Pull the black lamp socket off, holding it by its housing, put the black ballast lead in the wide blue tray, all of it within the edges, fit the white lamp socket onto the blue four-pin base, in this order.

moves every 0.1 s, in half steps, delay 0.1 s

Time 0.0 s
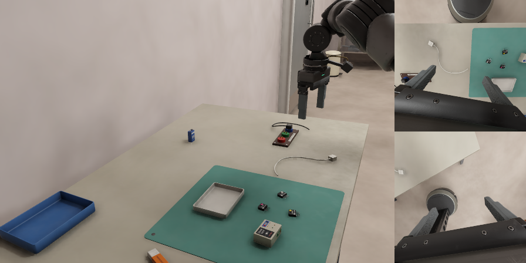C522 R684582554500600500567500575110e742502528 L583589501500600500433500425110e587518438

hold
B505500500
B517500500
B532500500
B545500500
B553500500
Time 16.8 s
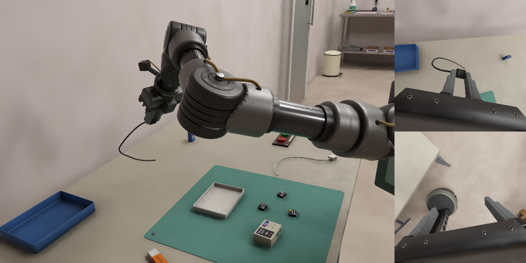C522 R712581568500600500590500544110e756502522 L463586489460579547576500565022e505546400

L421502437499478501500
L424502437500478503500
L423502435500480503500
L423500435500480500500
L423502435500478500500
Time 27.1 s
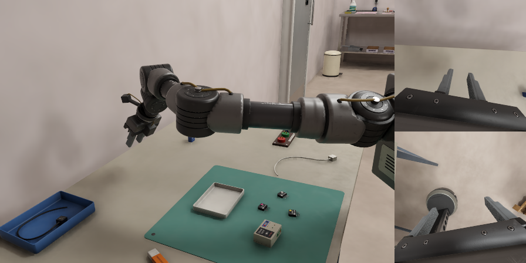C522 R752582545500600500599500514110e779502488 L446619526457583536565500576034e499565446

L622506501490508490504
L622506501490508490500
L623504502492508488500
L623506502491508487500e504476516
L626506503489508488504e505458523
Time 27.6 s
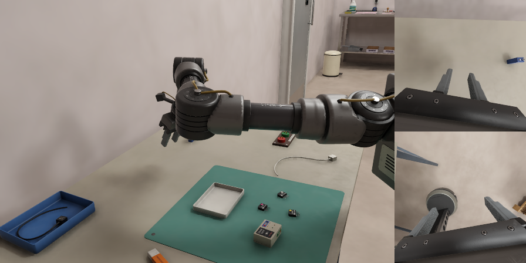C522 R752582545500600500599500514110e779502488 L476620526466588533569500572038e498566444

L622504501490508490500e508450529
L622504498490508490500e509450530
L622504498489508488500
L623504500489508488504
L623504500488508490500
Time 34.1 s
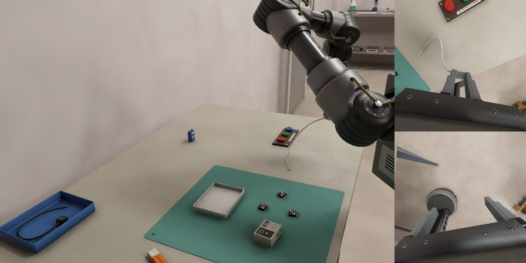C522 R752581545500600500599500514110e779502488 L608604535500600500594500535021e554517508

L457492609501552501500
L455500610501554501500
L455502610501554501500
L455502613501554501500
L457506612503554500500
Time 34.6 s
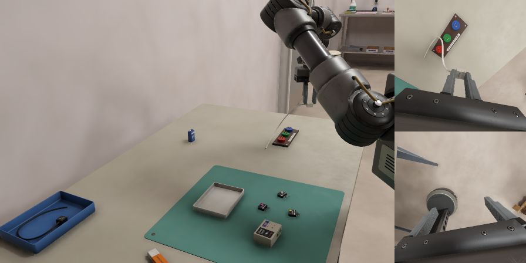C522 R752582545500600500599500514110e779502488 L598601562500600499600500491021e561517511

L460516606504550502500
L463528595504544502500e554544546
L471548571501534501500e537560548
L480564549501524501500e519564540
L488572528501514501500
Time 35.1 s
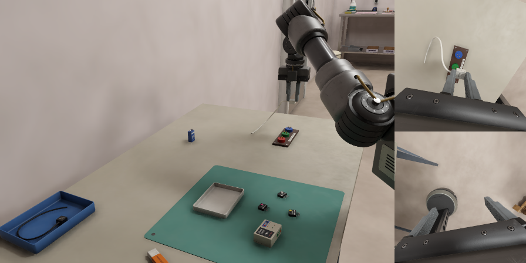C522 R752582545500600500599500514110e779502488 L590606583500600500590500457021e574526522

L494570511
L500568503e483546516
L501564499e480550516
L500556500500500500500
L499546501
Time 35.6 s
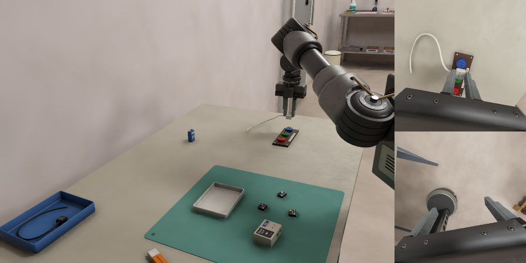C522 R752582545500600500599500514110e779502488 L589624587500600500588500452021e572539527

L500528500
hold
hold
hold
hold
hold
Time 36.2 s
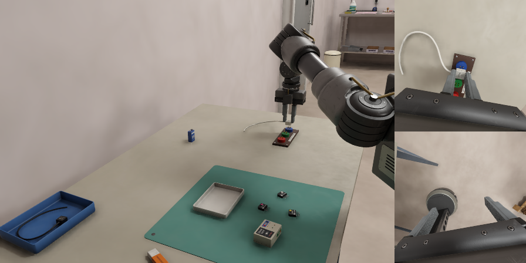C522 R752582545500600500599500514110e779502488 L589629587500600500588500452021e571543529

hold
L503504503
L507510507500502500500
L505514506
L503514503
L500514500
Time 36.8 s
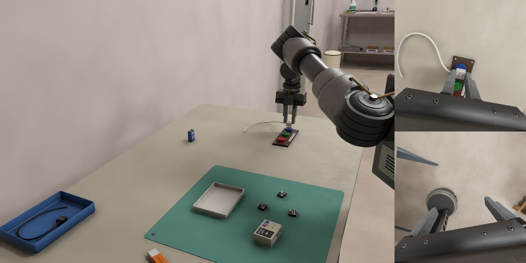C522 R752582545500600500599500514110e779502488 L590631588500600500587500451021e572544529

L499514499
L500516500
L500520500
L499526501
L499528501
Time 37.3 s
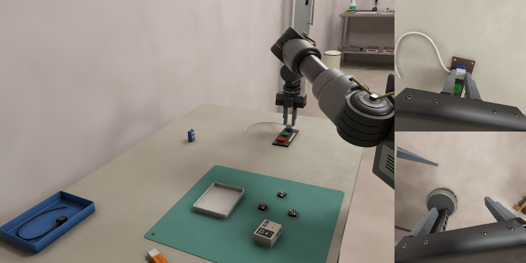C522 R752581545500600500599500514110e779502488 L590633588499600501587501451021e572546530

L499526501
hold
hold
L500514500
L500508500
L500502500
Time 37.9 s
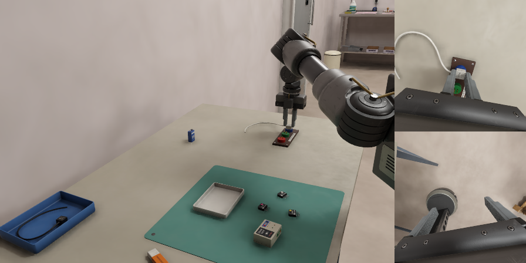C522 R752582545500600500599500514110e779502488 L590634588500600500587501451021e572547530

L500496500
hold
hold
hold
L500496500500500500515
hold
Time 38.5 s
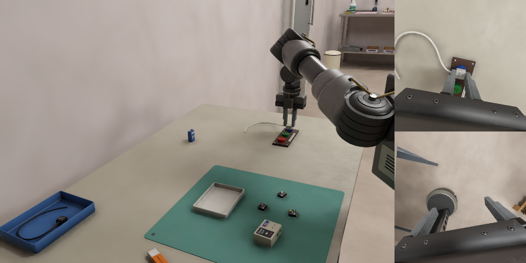C522 R752582545500600500599500514110e779502488 L590634588500600500587500451021e572546530

hold
hold
L499492499
L499476499
L500458500501500499507
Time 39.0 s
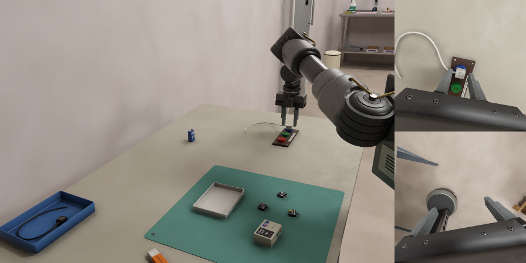C522 R752582545500600500599500514110e779502488 L590633588499600500587500451036e572546530

L500446500
L501434499500500500529
L500420500
L500414500500500500525
L500420497
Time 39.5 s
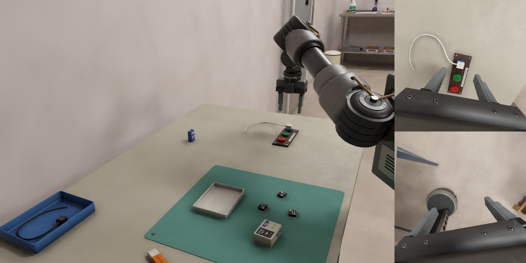C522 R752582545500600500599500514110e779502488 L590619588500600501587500451065e574537527

L501434499500500500511
L500450500
L499470501
L500488500
hold
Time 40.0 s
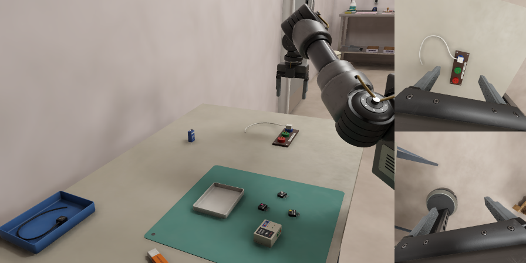C522 R752582545500600500599500514110e779502488 L590604588500600501587500451090e578530524

hold
hold
hold
hold
hold
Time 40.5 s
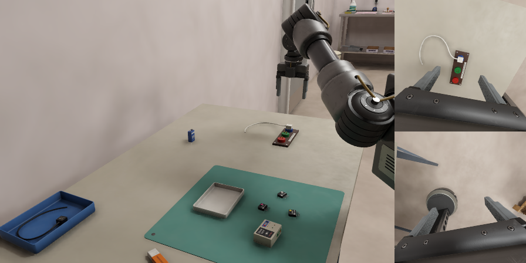C522 R752582545500600500599500514110e779502488 L590604588500600501587500451090e579529524

hold
hold
hold
hold
hold
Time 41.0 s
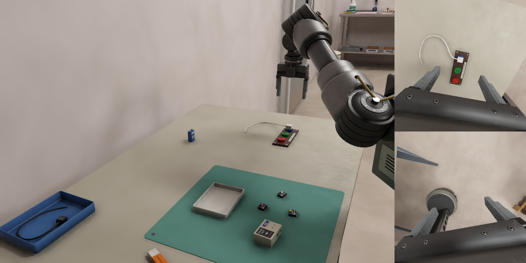C522 R752582545500600500599500514110e779502488 L590604588500600501587500451090e579529524

done
